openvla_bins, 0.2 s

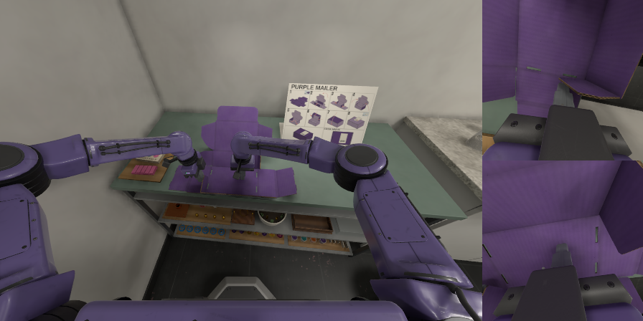R 6 70 728, 0 62 78, 100 3 -3, 0. L -170 78 687, 16 65 74, -6 76 -65, 0. Base. Head 0 49. Camera 1457, 0 -66 -75

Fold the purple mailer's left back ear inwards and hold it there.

128 128 128 128 128 128 0 106 112 139 138 133 119 0 128 128 128 128 128
